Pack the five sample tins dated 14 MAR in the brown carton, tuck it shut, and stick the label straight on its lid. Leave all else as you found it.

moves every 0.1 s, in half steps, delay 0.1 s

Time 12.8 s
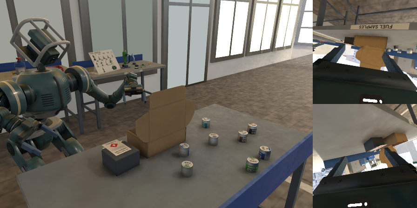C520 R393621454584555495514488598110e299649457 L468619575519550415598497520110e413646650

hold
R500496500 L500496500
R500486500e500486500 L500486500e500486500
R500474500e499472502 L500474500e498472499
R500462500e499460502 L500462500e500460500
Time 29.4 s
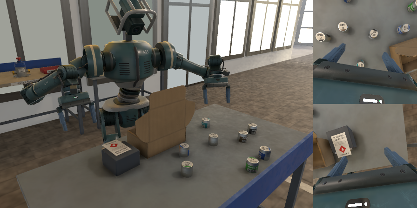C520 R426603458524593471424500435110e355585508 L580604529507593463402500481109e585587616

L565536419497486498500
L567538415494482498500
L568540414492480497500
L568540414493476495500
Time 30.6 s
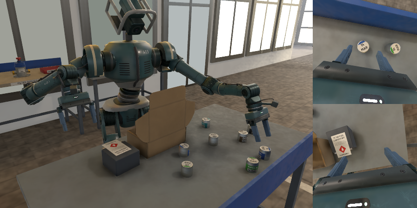C520 R426603458524593471424500435110e355585508 L622627478527590465422500438072e575590563

L510508490498496499500
hold
hold
L496528509
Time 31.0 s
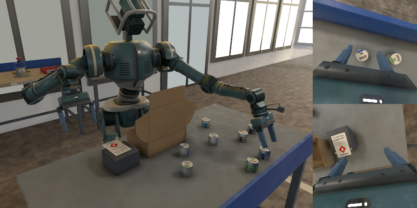C520 R426603458524593471424500435110e355585508 L626630474530589466425500434072e572586557

L493554517
L495562514
L497552505
L498540499
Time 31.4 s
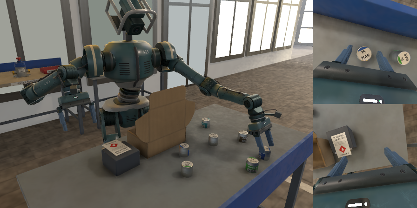C520 R426603458524593471424500435110e355585508 L625638476530589466425500434072e571591560

L498532499
L500516500
hold
hold
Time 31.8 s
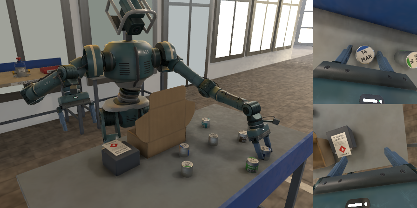C520 R426603458524593471424500435110e355585508 L625645476530589466425500434072e570592559

L500500500500500500460
L500500500500500500460
L500500500500500500461
hold
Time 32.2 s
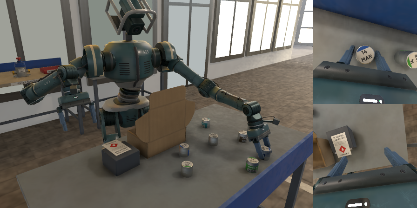C520 R426603458524593471424500435110e355585508 L625645476530589466425500434055e570592559

hold
hold
L502482501
L500452503
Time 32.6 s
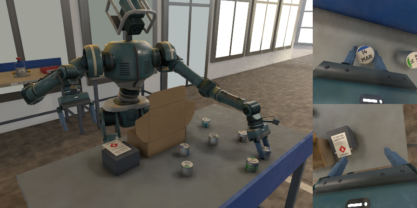C520 R426603458524593471424500435110e355585508 L625645476530589466425500434046e570592559

L499428519500496500500
L497422549500492500500
L492434580500488500500
L486452600499484502500e534520600
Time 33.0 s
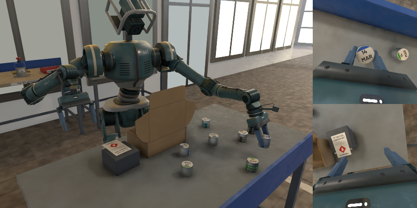C520 R426603458524593471424500435110e355585508 L624630483532589467427500431046e574593565

L478468607500482503500e528516606
L473476608502480501500
L464482607502480501500
L455484605500480500500
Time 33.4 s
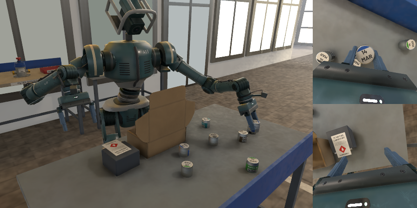C520 R426603458524593471424500435110e355585508 L619623505536589471437500422046e580596587

L444486600499478502500
L434486593500478503500
L424484583502478501500
L415484575502478501500
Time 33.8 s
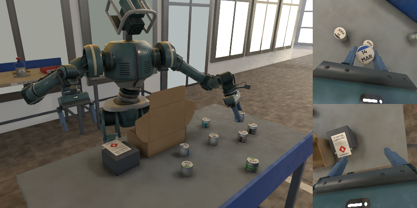C520 R426603458524593471424500435110e355585508 L607620525539589476449500414046e581597606

L408484565502480501500e501490537
L403484554502482501500e514470525
L397484542500484503500e521464505
L392484531500484503500e519476477
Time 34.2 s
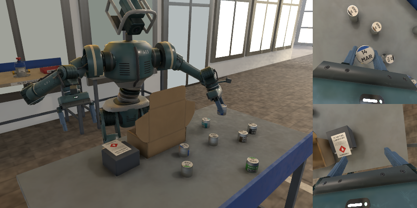C520 R426603458524593471424500435110e355585508 L587616537543589482461500408046e581594615

L398486519499488502500e518476457
L412490506500492500500e528458444
L424492500502494501500e532440434
L432492496500494503500e528432429
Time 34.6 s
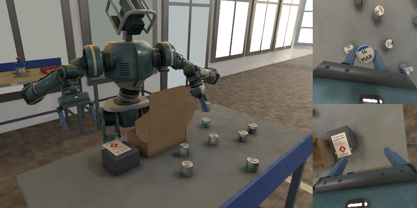C520 R426603458524593471424500435110e355585508 L567614541544589485468500405046e586588607

L431494490e519434418
L430496485e508440405
L429494476500500500500e496448392
L421496463501502498500e477460373
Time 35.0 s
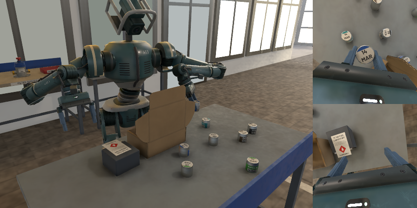C520 R426603458524593471424500435110e355585508 L552613538543589486471499404046e590575590

L410498446500506500500e459464363
L411504432500510500500e450456369
L417508424502512501500e438452383
L424516417500514500500e438444400
